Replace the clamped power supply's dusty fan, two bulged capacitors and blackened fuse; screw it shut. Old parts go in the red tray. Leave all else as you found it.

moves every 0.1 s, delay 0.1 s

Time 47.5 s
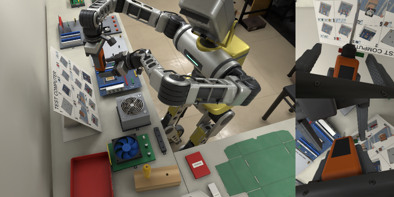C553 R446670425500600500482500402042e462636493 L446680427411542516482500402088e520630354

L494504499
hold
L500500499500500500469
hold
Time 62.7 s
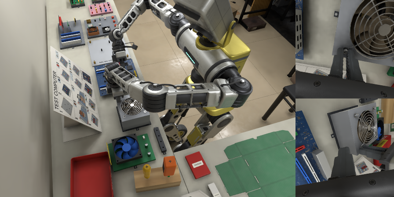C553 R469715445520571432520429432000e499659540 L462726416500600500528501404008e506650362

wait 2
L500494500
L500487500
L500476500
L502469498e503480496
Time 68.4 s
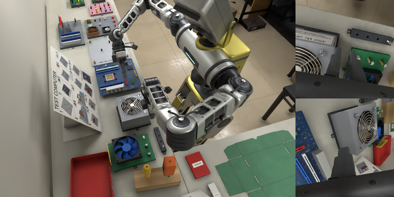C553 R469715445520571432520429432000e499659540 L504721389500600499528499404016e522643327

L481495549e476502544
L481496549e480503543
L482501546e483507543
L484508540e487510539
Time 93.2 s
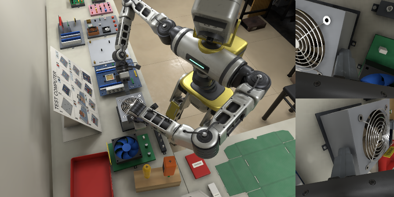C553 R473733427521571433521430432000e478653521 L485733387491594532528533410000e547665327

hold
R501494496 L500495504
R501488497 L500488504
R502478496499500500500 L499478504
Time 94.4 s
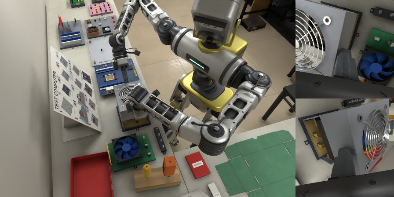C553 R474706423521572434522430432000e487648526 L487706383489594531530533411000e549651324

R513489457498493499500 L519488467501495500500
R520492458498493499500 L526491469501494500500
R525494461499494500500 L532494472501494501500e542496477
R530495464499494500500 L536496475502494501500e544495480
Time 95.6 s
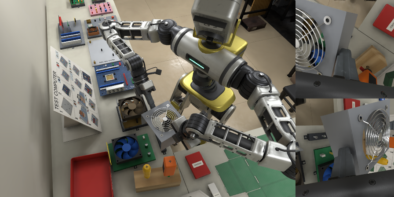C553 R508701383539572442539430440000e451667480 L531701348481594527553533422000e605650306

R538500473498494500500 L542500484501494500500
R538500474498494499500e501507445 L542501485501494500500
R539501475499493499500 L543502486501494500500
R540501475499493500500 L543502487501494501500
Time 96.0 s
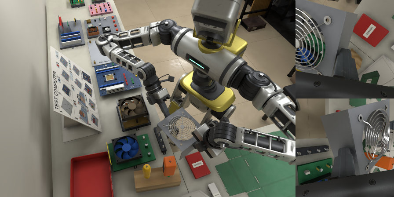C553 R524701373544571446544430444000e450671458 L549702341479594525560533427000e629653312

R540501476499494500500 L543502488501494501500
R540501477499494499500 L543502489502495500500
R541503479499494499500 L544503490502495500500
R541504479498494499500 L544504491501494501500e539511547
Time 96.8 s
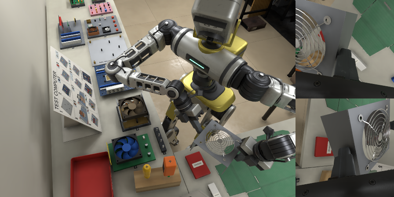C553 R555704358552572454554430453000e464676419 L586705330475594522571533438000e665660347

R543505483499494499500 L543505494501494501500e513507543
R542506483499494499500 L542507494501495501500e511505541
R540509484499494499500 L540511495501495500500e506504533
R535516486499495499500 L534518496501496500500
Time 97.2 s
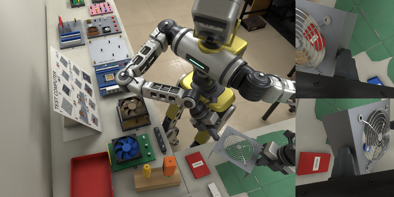C553 R574708351557571459558430458000e477678407 L607708326473594519577533445000e671662366

R528524489499496499500 L526525498501497501500
R518530492 L514531500501498501500
R510533496 L505534502e500505504
R505533498 L500534503e499507499
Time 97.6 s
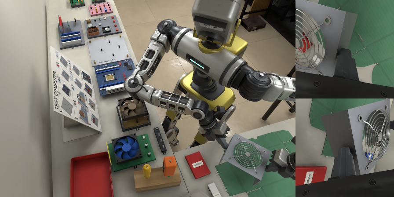C553 R583719347559571462560430461000e486682402 L617719324472594518579533449000e672663375

R503530498 L498531503e499507498
R503522498499499500500 L497523503
R503515499 L496515503
R503510499 L496511503
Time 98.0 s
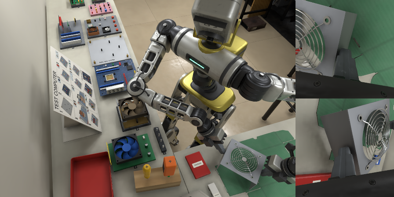C553 R583730347559571462560430461000e488688404 L618730324472594518579533449000e672665374

R503507499499500499500 L497508503501500501500
R502504498 L497505503
R502501498
hold
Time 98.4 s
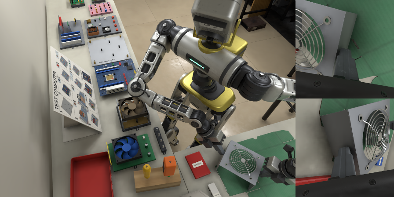C553 R583734347559571462560430461000e489690404 L618734324472594517579533449000e672665373

hold
R497499502 L502500499
R491497506 L507498496
R487489508 L508491496
R486480508 L505483498e501499505
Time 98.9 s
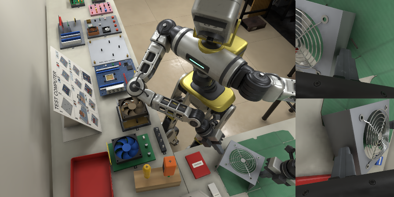C553 R582733348559571462559429462000e487690406 L619734323471594518579534449000e672665373

R484470509 L503474499e501497505
R483465510 L502468498e501497504
R485468510 L501468499
R489477507 L499473500
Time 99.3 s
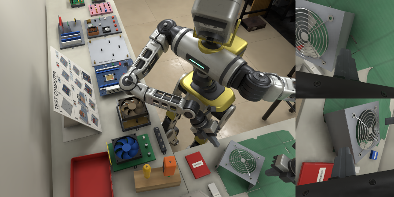C553 R576723352559571461559429462000e479684408 L621725323471594518579534449000e672664375

R495488504 L499484501
R499496501
hold
hold
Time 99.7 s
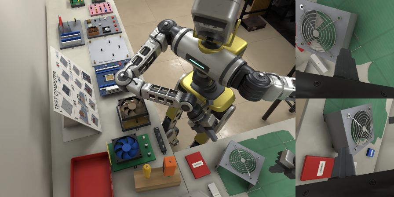C553 R572715354559571462559429462000e475680409 L621715323471594518579534449000e673663375

B500500499
B500500490
B500500475
L499500500 B500500458
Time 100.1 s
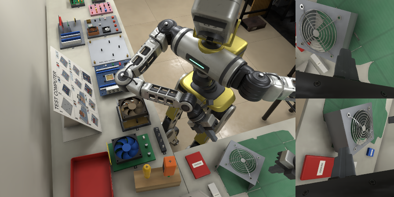C553 R571715354559571461559429461000e475680410 L620716322471594519578534448000e672663374

R499500500 B500500445
L499500500 B500500437
R499500500 L499500500 B500500434
B500500436
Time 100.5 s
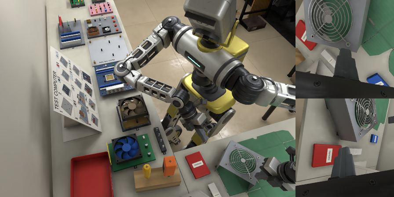C553 R561715355553571454554429454000e473680424 L606716317474594522571534439000e662663359

B500500444
B500500456
B500500472
R501500500 L501500500
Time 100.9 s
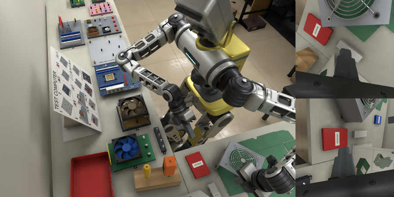C553 R547715358543571444544429444000e474680441 L583716312479594527558534426000e649662344

L502500500
hold
hold
hold
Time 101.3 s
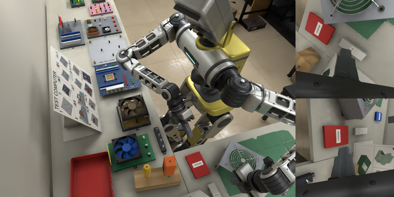C553 R546715358542571443543429443000e474680443 L581716312479594527556534425000e648662343

R491499512501501500500 L490495510502501501540
R482499525502503501500 L479490521504502502540
R474498535502504501500 L469485530505504502540
R471498539503504501500 L465483534506504503524e490501482
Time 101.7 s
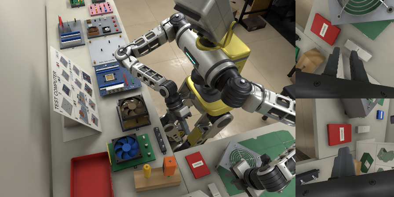C553 R542714363541572444542430442000e471679448 L577714316478593530555537425037e647662341

R469498542503504502500 L463483535506504503500e487503478
R469498543503504502500 L463482535506504503500e484504475
R469498544503504501500 L463483536507505504500
R469498543504504501500 L462485536507505504500
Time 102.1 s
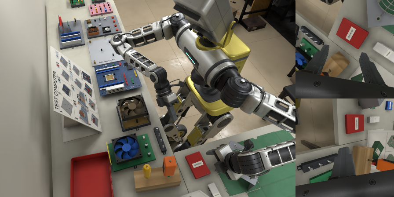C553 R529713381535575444540434436000e465675469 L561706330477589539548545425061e641663332

R468498543504504502500 L461488536507504503500
R468498543503504502500 L461491535507504503500
R469498543503505501500 L460494535507504504500
R469497543504505501500 L459497534506504504500
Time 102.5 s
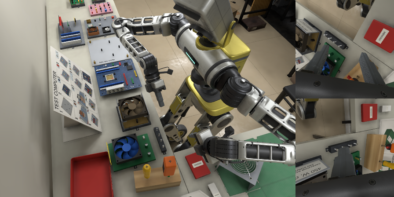C553 R515712400530578445537438431000e466670494 L544701346476583550541555427061e629660317

R468498543504504502500 L458500534506504503500
R468498543503504502500 L458503533506503503500
R468498543503504501500 L458506532506503504500
R469498543504505501500 L457508531506503504500
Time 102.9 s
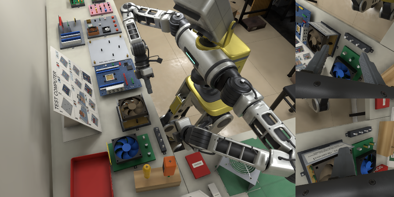C553 R501711418524581447533442426000e476664519 L526700361476578558534563430061e607656304

R468498543504505502500 L457511530506503503500
R468498543503504502500 L457512529506504503500
R469498543503504501500 L457513529505503503500
R470498541503504501500 L457513529505503504500e442499505
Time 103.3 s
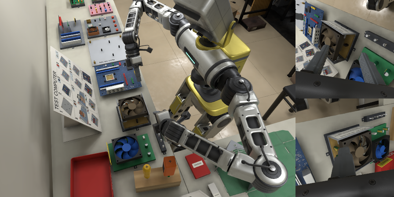C553 R487710437519584449529446421000e492659535 L508704374477571567527570435061e581656298

R474498535503504501500 L457513529505503504500
R480499527502503501500 L457513527505503504500
R489500515502501501500 L464512523504502503500
L473509517503502502500
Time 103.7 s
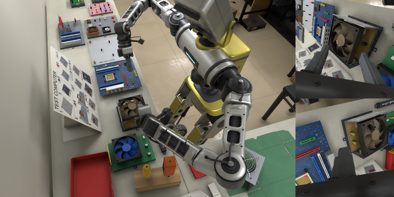C553 R475709452515586451525449418000e502656541 L490710387477564573521577439061e557658302

L484505509502501502500
hold
hold
hold
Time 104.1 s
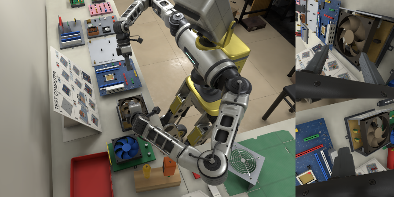C553 R474709453515587452525450417000e502656542 L482712392477561576518579441061e549662306

hold
hold
L500500499
hold
L500500499
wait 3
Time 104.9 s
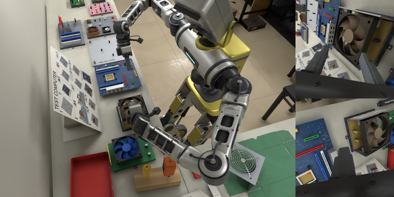C553 R474709453515587452525450417000e502656542 L482712391477561575518579441061e549662305

Le497493501
Le495482501
Le492477502
Re500499500 Le492476504
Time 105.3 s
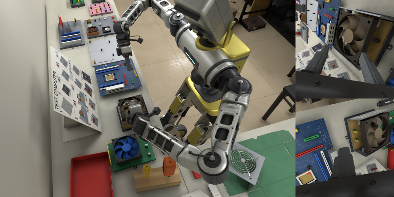C553 R474709453515587452525450417000e502657542 L482712391477561575518579441061e548659306

R500500500 Le491477506
Le492478506
Le492480507
Le494482506
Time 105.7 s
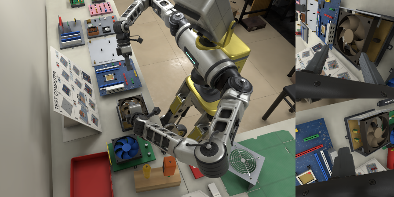C553 R474709453515587452525450417000e502656542 L482712391477561576518579441061e545649307

hold
hold
L500512502
L499525504e496524499
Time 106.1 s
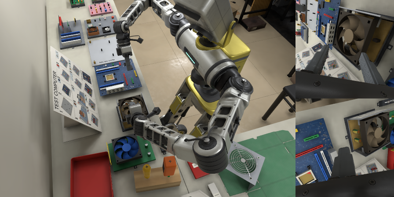C553 R475709453515587452525450417000e502656542 L482712391477561575518579441061e543644309

L499532506e493532501
Re500496500 L499531508e494532502
L497527514e491529506
L495522518e487523510
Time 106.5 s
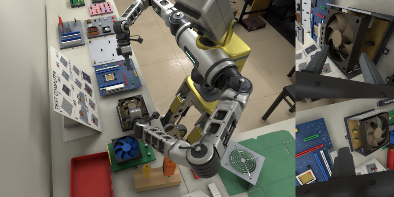C553 R475709453515587452525450417000e502655542 L481726395477561576518579441061e541656309

L494515518
L496510514
L498507507
L499501502
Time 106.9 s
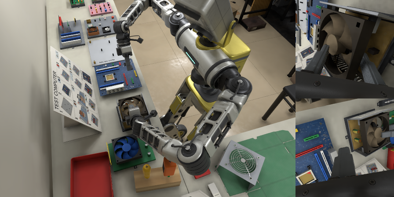C553 R474709453515587452525450417000e502656542 L479731401477561576518579441061e535663314

L500495500
L501490500500500500492
L500486500
L500483501500500500486
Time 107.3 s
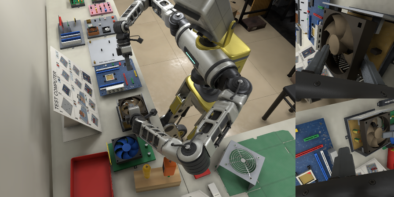C553 R474709453515587452525450417000e502656542 L479729402477561575518579441053e535662314

L499482502
L499482504500500500494
L498482506
L498484507500500500495
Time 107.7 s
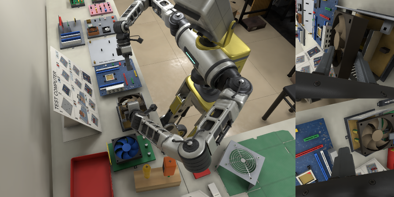C553 R474709453515587452525450417000e502656542 L479721403477561575518579441039e535656313

L498487507
L499491506
hold
L500499501
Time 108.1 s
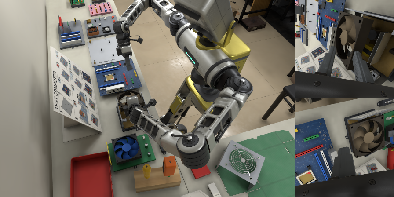C553 R474709453515587452525450417000e502656542 L478716405477562575518579441034e533652315

L500500500500500500466
hold
hold
hold
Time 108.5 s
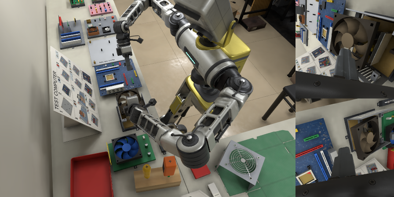C553 R474709453515587452525450417000e502656542 L478716406477562575518579441000e533651315

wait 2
R497505493493500498540 L501486497
R494510485486499495540 L502472494498500499500
R492512482483498494540 L507468487493500498500
R492512483483498495511 L511472483489500497500
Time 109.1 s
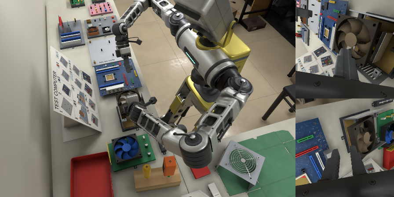C553 R474711451517583447524444421022e501657541 L478712405477562575518579441000e535647314

R495507490489499497500 L509483488492500497500
hold
L500500499
R500500500e502504501
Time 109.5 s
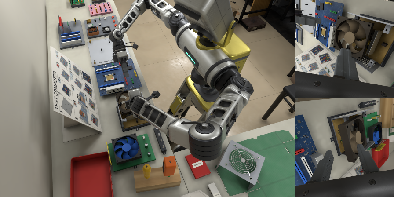C553 R471715445524570432522428434048e499659540 L482703400480571568521571432000e539635314

Re503504500 L500500500
hold
Re502501501
Re502503501
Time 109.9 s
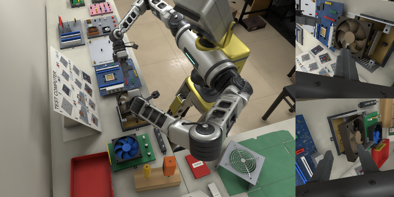C553 R471714445523570432522428434048e499660540 L482703399480571568521571433000e539636314

Re502508501 Le499500500
hold
Re503508500
hold
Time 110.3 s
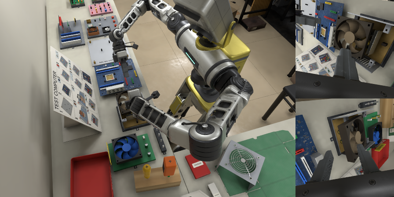C553 R471715445524570432522429434048e499662540 L482703399480571568521571433000e539636314

Re502506500
Re503508501
Re503511500
Re503511500
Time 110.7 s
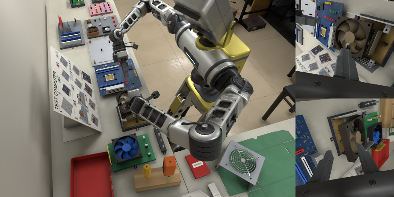C553 R471715445523570432522428434048e500665540 L482703399480571568521571433000e539636314

Re504514500
Re505516500
Re506520499
Re506525496
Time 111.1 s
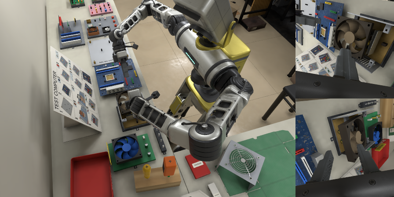C553 R471715445523570432522428434048e502670540 L482703399480571568521571433000e539636314

Re507530494
Re508533492
Re508534489
Re508535486
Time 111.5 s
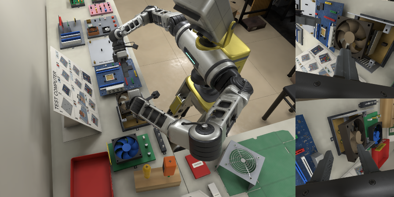C553 R471715445523570432522428434048e505683537 L482703399480571568521571433000e539636314

Re508535483
Re507535480
R498502496497500499500e507536476 L503498496496500499525
R495507489490499497500e508533475 L509493488490501497500
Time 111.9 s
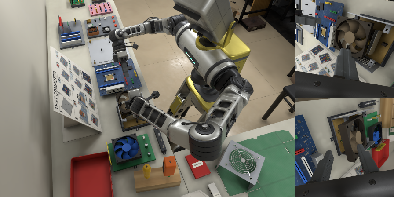C553 R471715445523570432522428434048e508698530 L482703399480571568521571433000e539636314

R493511483484498495500e508527477 L514488482485501496500
R494514480483498495500 L517487479483500495500
R496515480486499496500 L517487478482499495500e513473507
R500515481492500498500 L517487477482500495500e513480505
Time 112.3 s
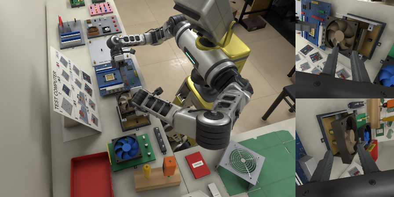C553 R469719439529553421518415450048e511710520 L487699393484583553524555420025e543623317

R503512485497500499500 L516487477483500495500e512479507
R502506492 L517486478483500495500e511476511
L517486478483500495500e510476513
L517486478483500495500
